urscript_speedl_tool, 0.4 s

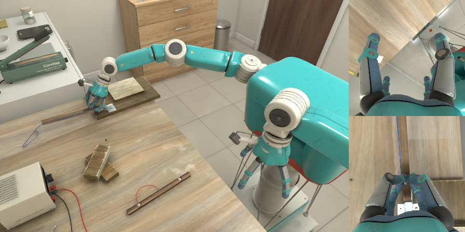R -390 734 881, -50 82 -28, 16 41 90, 9, tips 0 -6 120, 3 0 119, 0 17 122, -19 0 122. L 223 543 381, 0 100 -1, -51 1 86, 126, tips 0 73 123, 73 0 123, 0 -73 123, -73 0 123. Camera 797, -1 67 74, 100 1 0

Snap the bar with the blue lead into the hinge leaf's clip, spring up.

speedl(in_tool([0.004, 0.003, 0.005, -0.08, -0.02, 0.06]), a=5) # right
rq_move(255) # right
set_thumb([0.000, 0.000, 0.000]) # right
set_index([0.000, 0.000, 0.000]) # right
set_middle([0.000, 0.000, 0.000]) # right
set_ring([0.000, -0.003, 0.000]) # right
speedl(in_tool([0.000, 0.000, 0.000, 0.00, 0.00, 0.00]), a=5) # left
rq_move(0) # left
set_thumb([0.000, 0.000, 0.000]) # left
set_index([0.000, 0.000, 0.000]) # left
set_middle([0.000, 0.000, 0.000]) # left
set_ring([0.000, 0.000, 0.000]) # left
